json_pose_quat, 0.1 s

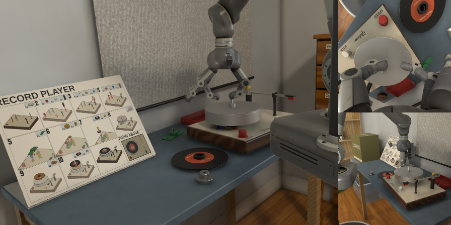R 493 109 155, 1 4 -100, 34 94 4, 30, tips 0 -28 157, 30 124 158, 0 25 159, -30 123 158. Base. Camera -485 604 390, 93 -28 -24, -31 -95 -9
{"arm": {"position": [0.493, 0.109, 0.155], "rotation": [0.002, 0.172, 0.985, 0.019], "gripper": 0.030, "thumb": [0.000, -0.028, 0.157], "index": [0.030, 0.124, 0.158], "middle": [0.000, 0.025, 0.159], "ring": [-0.030, 0.123, 0.158]}, "base": [0.000, 0.000, 0.000]}

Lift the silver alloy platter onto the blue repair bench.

{"arm": {"position": [0.514, 0.080, 0.159], "rotation": [0.006, 0.172, 0.985, 0.020], "gripper": 0.032, "thumb": [0.000, -0.029, 0.157], "index": [0.030, 0.124, 0.157], "middle": [0.000, 0.027, 0.160], "ring": [-0.030, 0.124, 0.157]}}
